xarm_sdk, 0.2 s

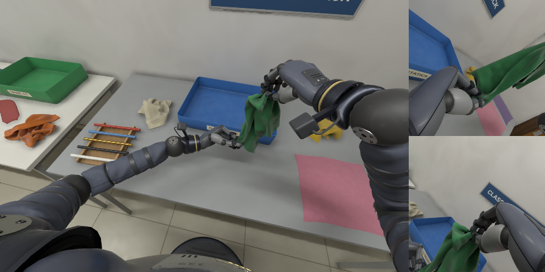R 477 -84 387, 50 28 -82, 71 41 57, 0, tips 15 44 122, 22 57 125, 4 56 124, -13 53 121, -28 55 109. L 471 -45 180, -27 -96 -3, -96 27 0, 0, tips 15 -40 125, 21 -51 126, 5 -48 125, -13 -47 122, -27 -49 110. Base. Head 10 52. Camera 124 13 642, 60 11 -79, 17 -98 0
right.set_servo_cartesian([477.3, -83.5, 386.8, 145.2, 0.1, 119.7])
right.set_gripper_position(0)
right.move_thumb(15.4, 44.4, 122.2)
right.move_index(21.6, 57.3, 124.7)
right.move_middle(4.2, 55.8, 123.8)
right.move_ring(-12.6, 53.2, 121.5)
right.move_little(-27.8, 55.4, 109.0)
left.set_servo_cartesian([471.1, -45.4, 179.6, 175.5, -88.2, -100.9])
left.set_gripper_position(0)
left.move_thumb(14.8, -40.4, 125.1)
left.move_index(20.6, -51.1, 125.8)
left.move_middle(4.6, -47.8, 125.1)
left.move_ring(-12.6, -46.6, 121.8)
left.move_little(-27.2, -48.7, 109.5)
base.move(0.0, 0.0, 0.0)
head.move(10.0, 52.1)

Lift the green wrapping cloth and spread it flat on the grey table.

right.set_servo_cartesian([477.3, -83.5, 386.9, 145.2, 0.1, 119.7])
right.move_thumb(17.0, 55.5, 117.6)
right.move_index(20.8, 49.1, 121.6)
right.move_middle(4.3, 55.2, 123.9)
right.move_ring(-12.6, 54.1, 121.5)
right.move_little(-27.6, 55.9, 109.0)
left.set_servo_cartesian([471.0, -41.9, 182.3, 179.6, -87.3, -105.2])
left.move_thumb(17.0, -60.6, 117.1)
left.move_index(19.4, -38.3, 121.0)
left.move_middle(4.8, -43.6, 122.7)
left.move_ring(-12.6, -47.2, 121.8)
left.move_little(-27.1, -49.3, 109.5)
base.move(0.1, 0.0, 0.0)
head.move(10.1, 52.1)
